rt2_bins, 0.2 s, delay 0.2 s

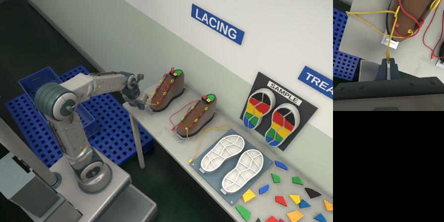R 434 9 79, 21 -11 -97, 25 -95 16, 7. Camera -97 -545 1034, 49 36 -79, 59 -80 0

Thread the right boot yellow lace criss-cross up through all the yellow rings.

0 123 130 111 134 143 95 255
